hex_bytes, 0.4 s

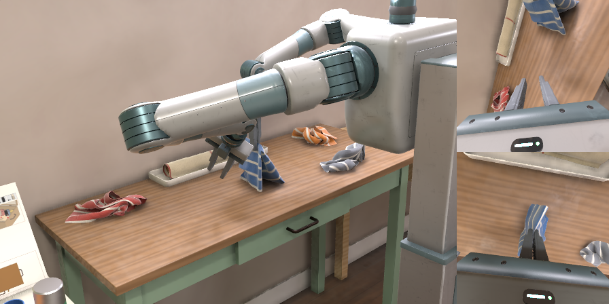R 66 623 1745, -1 100 0, 77 1 64, 3. L -58 619 1532, -29 78 55, 81 50 -29, 34. Base. Camera 1622, -1 34 94, 100 4 0

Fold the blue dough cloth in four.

7FD7F970A7FE80581DF58800800800800800800BB0800800800
